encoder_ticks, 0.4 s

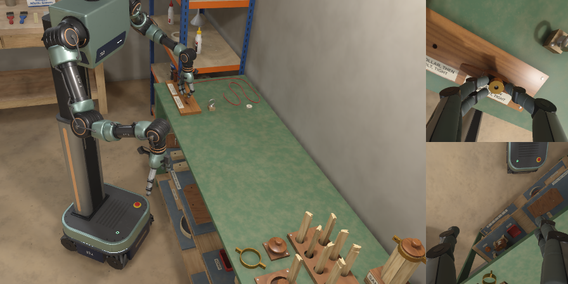R joints 25 20 86 19 -111 -91, 529 -365 190, 0 0 -100, 0 100 0, 126, tips 0 -75 146, 12 74 147, -12 74 147. L joints -25 49 108 45 -77 169, 313 430 74, 1 0 -100, 91 -42 0, 28, tips 0 23 146, 12 -22 147, -12 -22 146. Torso joints 931. Base. Camera 1008 -1326 1246, -22 75 -62, 93 34 9
2328,2276,3025,2270,787,1007,126,0,-75,146,12,74,147,-12,74,147,1767,2608,3274,2557,1171,3966,28,0,23,146,12,-22,147,-12,-22,146,931,0,0,2048

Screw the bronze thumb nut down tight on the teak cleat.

2328,2276,3025,2270,788,1007,126,0,-75,146,12,74,147,-12,74,147,1767,2608,3274,2557,1171,3965,4,0,15,145,12,-14,146,-12,-15,146,931,0,0,2048
